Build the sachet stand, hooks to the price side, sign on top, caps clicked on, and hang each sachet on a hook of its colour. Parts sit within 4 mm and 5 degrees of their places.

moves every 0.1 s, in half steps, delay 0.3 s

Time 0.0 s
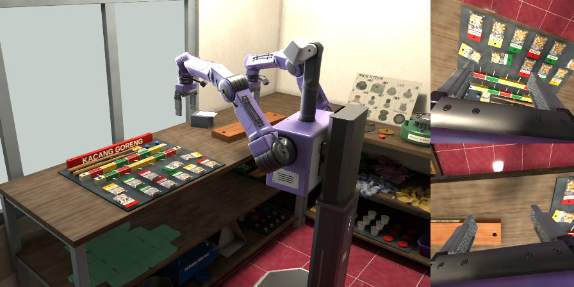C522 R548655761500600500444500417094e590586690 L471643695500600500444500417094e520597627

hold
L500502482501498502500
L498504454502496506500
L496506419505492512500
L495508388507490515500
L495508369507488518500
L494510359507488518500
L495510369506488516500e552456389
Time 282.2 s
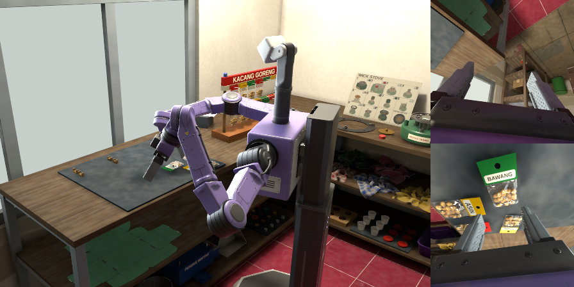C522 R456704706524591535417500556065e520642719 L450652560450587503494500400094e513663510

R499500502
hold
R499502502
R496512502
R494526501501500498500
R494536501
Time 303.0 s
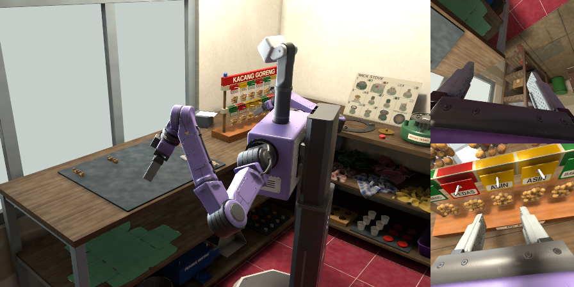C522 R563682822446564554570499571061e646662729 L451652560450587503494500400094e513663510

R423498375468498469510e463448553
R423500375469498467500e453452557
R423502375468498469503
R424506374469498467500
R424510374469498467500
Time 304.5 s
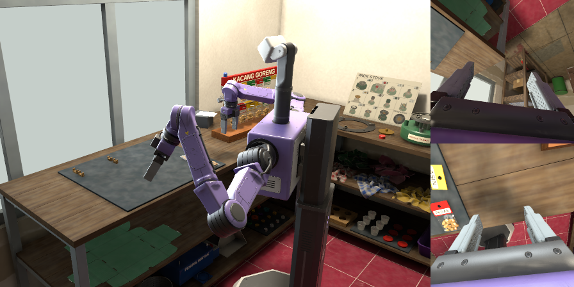C522 R518686748502600500567499574074e598649762 L451652560450587503494500400094e513663510

R430538380472498471500
R433546385473498472500
R439556395476498475500
R452566417480500480500
R469572447487500488500e451550476
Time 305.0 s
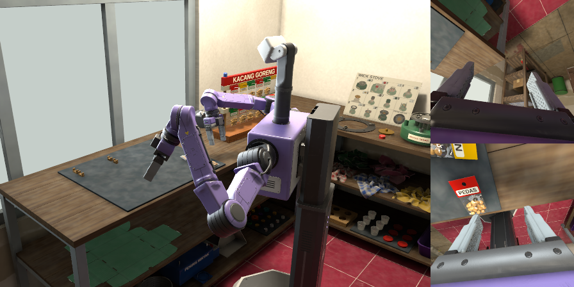C522 R504694724523595481566499575074e570655761 L451652560450587503494500400094e513663510

R485562474
hold
R498518499
hold
hold
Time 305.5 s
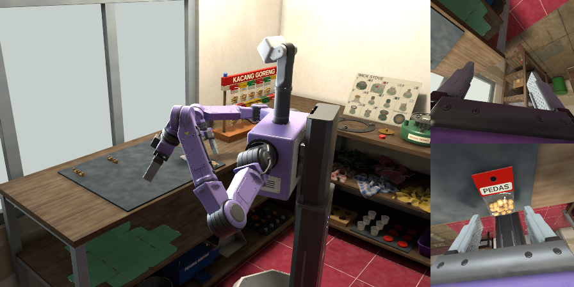C522 R498706712533590472565500576074e558663756 L450652560450587503494500400094e513663510

hold
R500512503
R500526503
R500536503
R499536502
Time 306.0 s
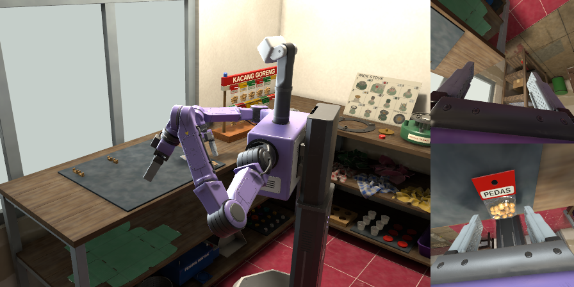C522 R497707712532591472565500576074e559663756 L451652560450587503494500400094e513663510

R500526500
hold
hold
R500500500500498500473
hold
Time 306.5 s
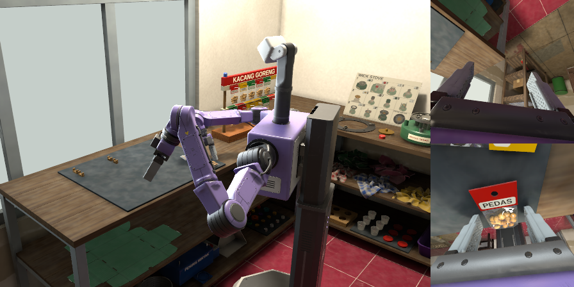C522 R497713713532590472565500576074e559666756 L450652560450587503494500400094e513663510

hold
R500500500
R502494501
R502470504500500503500
R506442512504500505497
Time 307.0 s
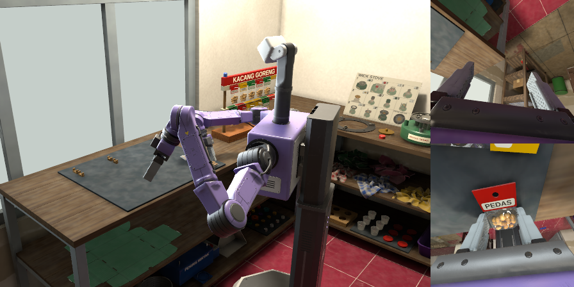C522 R497713713533590472565500576049e559666756 L450652560450587503494500400094e513663510

R519430542509500514500
R535434571516498525500
R549454599524496535500
R555470613527494540500
R556482619529494542500
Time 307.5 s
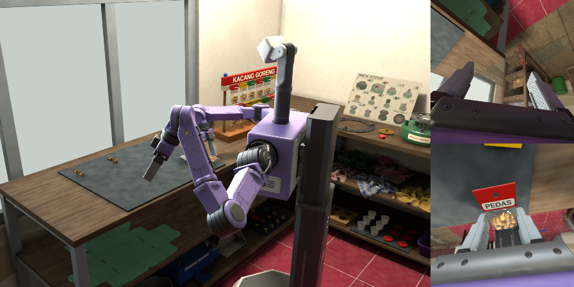C522 R500704718527593476565501576049e564660759 L450652560450587503494500400094e513663510

R556484619529494542500
R556484619529494542500
R556484619529494542500
R558484620529494542500
R557482617531494543500e653454449
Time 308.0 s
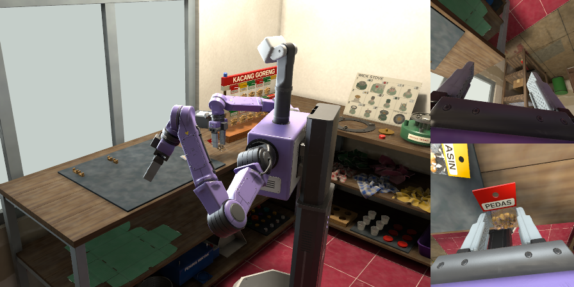C522 R510699741499600495561504579049e592654763 L450652560450587503494500400094e513663510

R557480617531496543500e644452438
R555480613529496542500e630456430
R549482601525496536500e609466431
R539484581520496530500e577478443
R526490552
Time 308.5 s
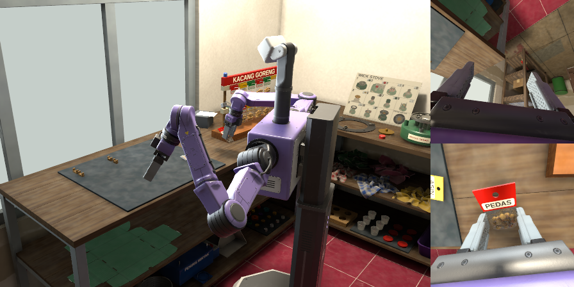C522 R523695767467593516556505583049e622645753 L451652560450587503494500400094e513663510

R512494527507498510500
hold
R500500503502500501500
hold
hold
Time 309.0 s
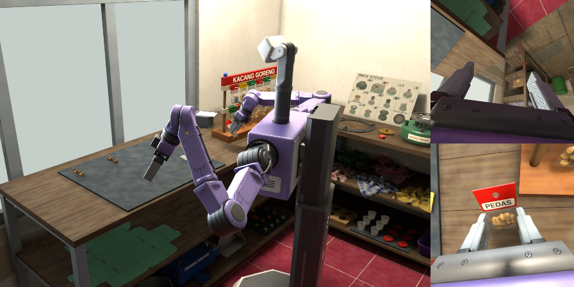C522 R527693775457587522554505584049e633642745 L451652560450587503494500400094e513663510

B500500497
B500500489
B499500476
R502500501 B498500461
R504500501 L500498503 B498500449
L501498503 B497500439
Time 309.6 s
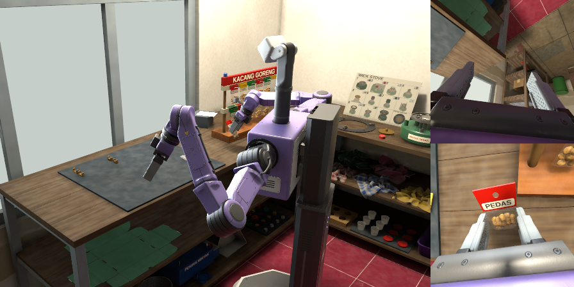C522 R529693776457587524555505583049e636642744 L449652562450587504492500400094e509663512

B497500431
R502500501 L499500502 B497500424
R502498501500502500500 B497500419
R502500501 B496500417
B496500417
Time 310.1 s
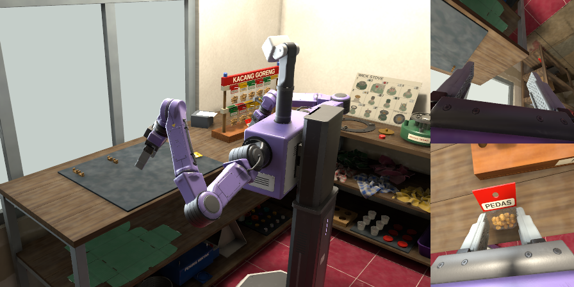C522 R562693782463587532571505570049e661642727 L440652589452587514473500404094e487663529

L502500501 B497500420
B497500425
B497500433
B497500442
L500500498 B498500452
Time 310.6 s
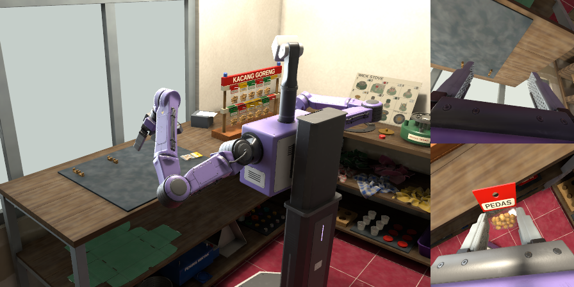C522 R612693779475587542589505545049e688642699 L437652632458587528445500417094e465663557

R498498500 L498500496 B498500464
B499500478
R496500502
R496500500500498500500 L498500496 B504500509
B510500526
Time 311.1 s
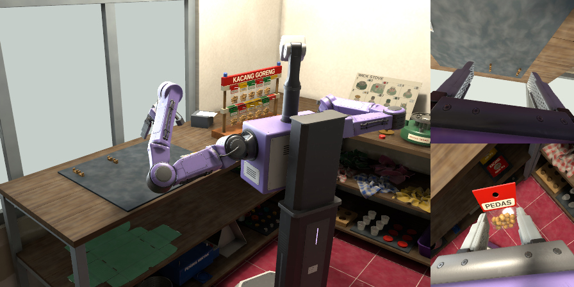C522 R635693771481587545595505531049e698642681 L440652652463587533433500426094e456663575

R494500502 B518501545
L496502500 B524501559
B528502569
R496500502 B529502573
B529502573
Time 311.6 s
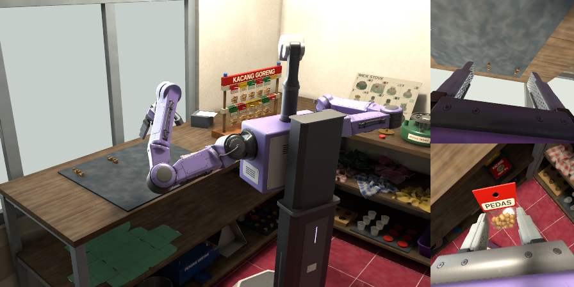C522 R621693779477587543592505539049e689642698 L436652645460587531438500421094e459663567

B527502567
B523501558
B518501544
R504498499 B511501526
L504498499
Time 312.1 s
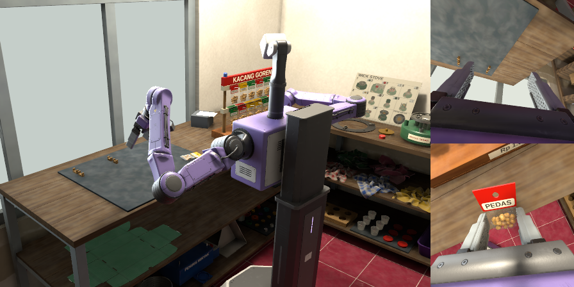C522 R574693796468587536580505560049e660642734 L427652621454587520459500409094e469664551

R507500498 L503498503
hold
R503500499 L499500502
hold
hold
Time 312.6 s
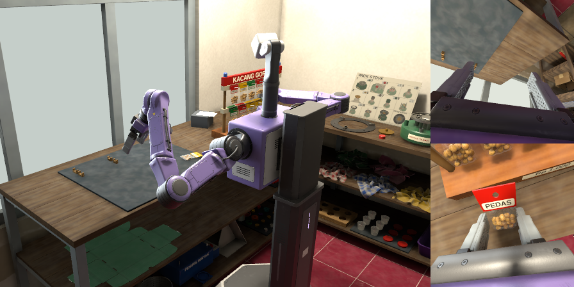C522 R561693799465587534576505565049e654642739 L426652615453587517465500406094e471663549

hold
hold
hold
R515498522505500504500 B500500500
R533494546510498508500
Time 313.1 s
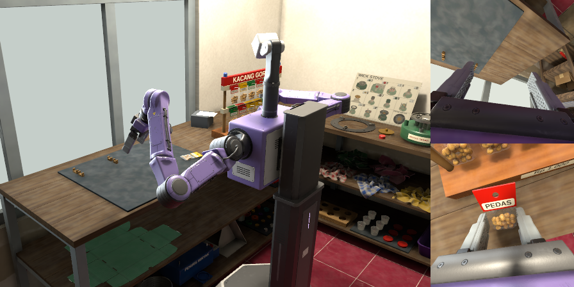C522 R562693799465587534576505565049e654642739 L426652615453587517465500406094e470663549

R554490575517498512500
R569486593522498516500
R577486604523498519500e522508463
R582486610525498520500e517510470
R581484612525496520500
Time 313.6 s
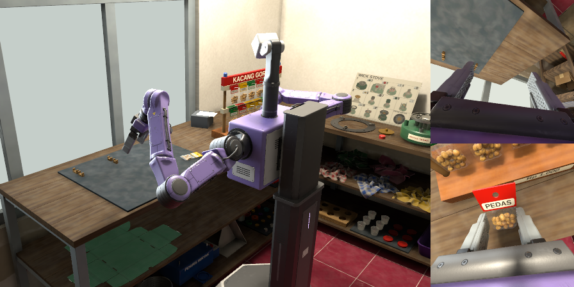C522 R567693806461584539575504566049e657643735 L426652615453587517465500406094e470663549

R581484612527498520500
R584484611527498520500
R584484611527498520500
R584484611525498520500
R582484610525498520500
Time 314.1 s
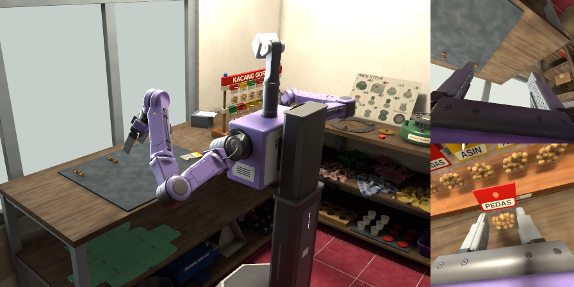C522 R584689830449569552573503568049e659647732 L426652615453587517465500406094e470663549

R580484609525498520500
R576486608525498520500e469538544
R553492606524498517500e458524564
R523500602519498513500
R492506588
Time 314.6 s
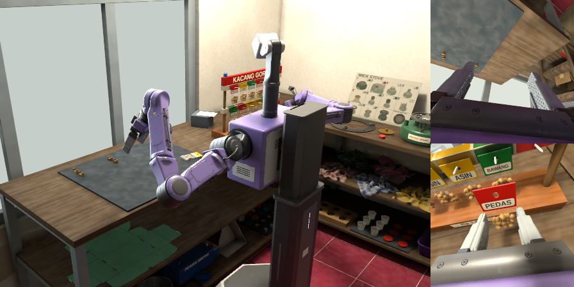C522 R599687850440553560572502570049e655656737 L426652615453587517465500406094e470663549

R471508568
R473506541
hold
R492500506
hold
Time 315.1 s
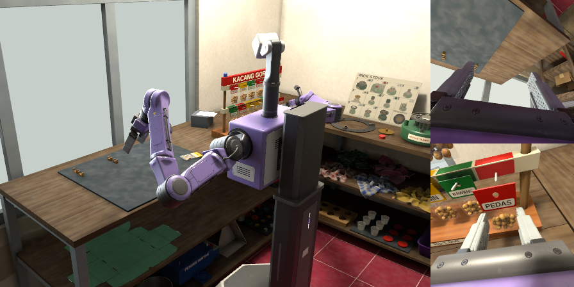C522 R602687868436543564571500571049e645656750 L426652615453587517465500406094e470663549

R497500501502500501500
hold
hold
hold
hold
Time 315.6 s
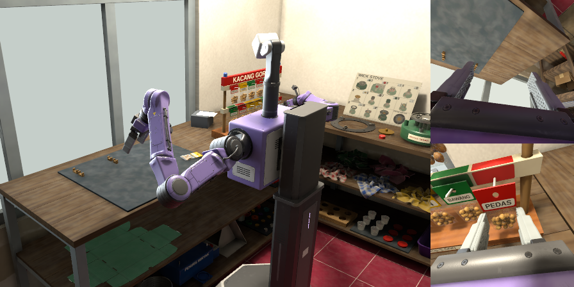C522 R600687869436542564571500571049e645656751 L426652615453587517465500406094e470663549

R491500507
R481500517
R472502524498502499500
R469506527
R471508528
R473508527500500500500
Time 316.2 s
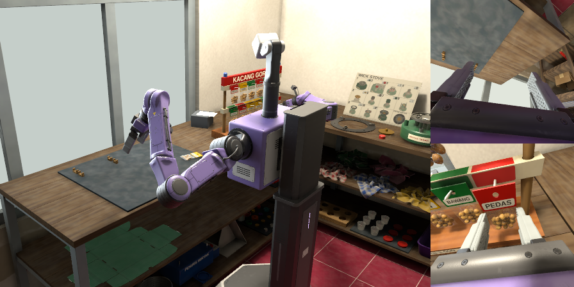C522 R598688871436542564571500571049e643655753 L426652615453587517465500406094e470663549

R481506519
R490502511
hold
hold
hold
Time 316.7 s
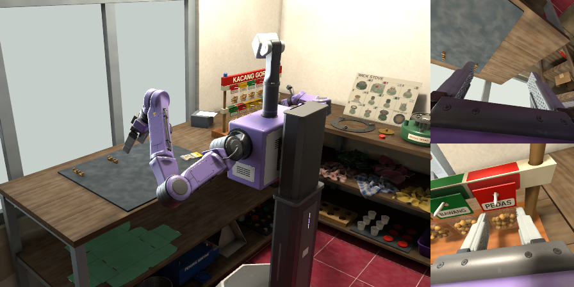C522 R593689876436543564571500570049e637653758 L426652615453587517465500406094e470663549

hold
R500500500500500500512
hold
hold
hold
R508498490
